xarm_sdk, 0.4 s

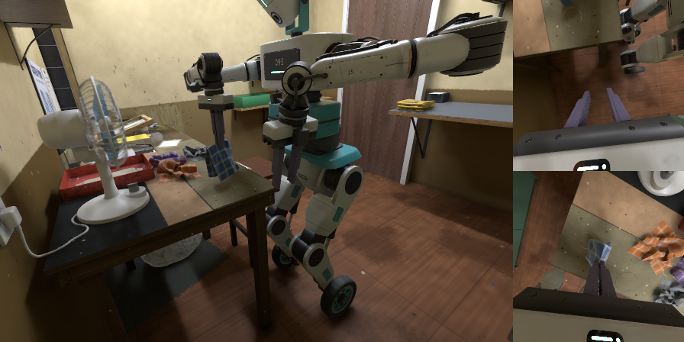R 388 -40 906, 0 0 -100, 30 -95 0, 3. L 352 276 861, 0 -21 -98, -100 0 0, 40. Base. Camera 714 744 1134, -47 -79 -38, -84 53 -6
right.set_servo_cartesian([388.4, -40.4, 905.9, 180.0, -0.1, 17.7])
right.set_gripper_position(22)
left.set_servo_cartesian([352.2, 276.5, 861.3, 179.9, -11.9, -89.8])
left.set_gripper_position(268)
base.move(0.0, 0.0, 0.0)

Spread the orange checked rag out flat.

right.set_servo_cartesian([392.6, -56.8, 924.5, 179.8, 0.0, 28.0])
right.set_gripper_position(23)
left.set_servo_cartesian([352.1, 276.6, 860.9, 179.9, -11.9, -89.8])
base.move(-0.2, 0.0, 0.0)
